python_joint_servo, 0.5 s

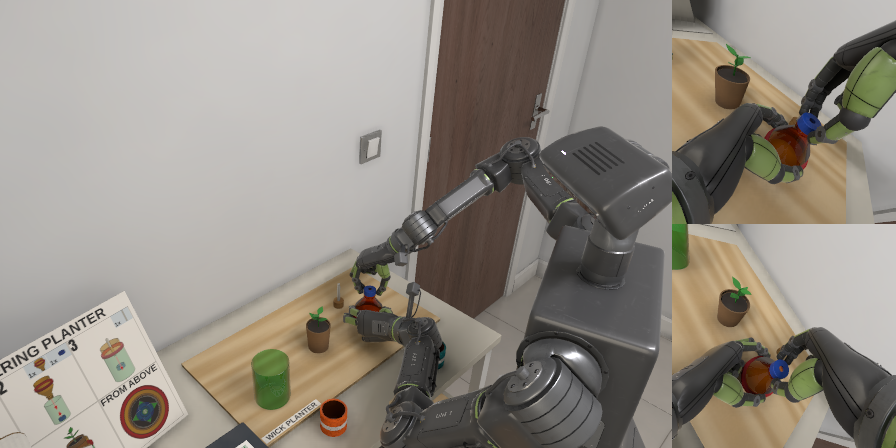R joints 103 55 -124 113 -131 45 -111, 502 -231 111, 1 -1 -100, 99 17 1, 30, tips 15 24 124, 23 69 126, 6 69 125, -10 40 66, -21 39 59. L joints 39 -7 -81 74 -28 -59 153, 498 -222 46, 45 -77 -46, -86 -51 2, 69, tips 17 -6 124, 24 -87 126, 6 -94 125, -10 -43 55, -22 -42 51. Torso joints 457. Base. Camera 58 805 982, 40 -76 -52, -88 -47 1
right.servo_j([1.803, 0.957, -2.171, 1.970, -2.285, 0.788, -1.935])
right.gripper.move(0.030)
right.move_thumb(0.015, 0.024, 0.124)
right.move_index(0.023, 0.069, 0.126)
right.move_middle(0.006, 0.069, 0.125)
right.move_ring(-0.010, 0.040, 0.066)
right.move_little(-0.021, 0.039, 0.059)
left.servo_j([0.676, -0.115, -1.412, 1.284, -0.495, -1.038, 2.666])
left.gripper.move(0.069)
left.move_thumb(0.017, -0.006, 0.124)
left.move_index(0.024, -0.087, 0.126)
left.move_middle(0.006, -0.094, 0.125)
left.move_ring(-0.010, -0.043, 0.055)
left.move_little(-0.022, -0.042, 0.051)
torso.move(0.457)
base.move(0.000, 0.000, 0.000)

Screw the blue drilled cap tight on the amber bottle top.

right.servo_j([1.701, 0.940, -2.049, 1.985, -2.351, 0.983, -1.744])
right.gripper.move(0.010)
right.move_thumb(0.016, 0.038, 0.121)
right.move_index(0.023, 0.059, 0.124)
right.move_middle(0.006, 0.060, 0.123)
right.move_ring(-0.010, 0.040, 0.064)
right.move_little(-0.021, 0.040, 0.057)
left.servo_j([0.673, -0.117, -1.415, 1.274, -0.502, -1.033, 2.673])
left.gripper.move(0.055)
left.move_thumb(0.015, -0.017, 0.124)
left.move_index(0.024, -0.084, 0.126)
left.move_middle(0.006, -0.086, 0.125)
left.move_ring(-0.010, -0.044, 0.055)
left.move_little(-0.021, -0.041, 0.051)
torso.move(0.459)
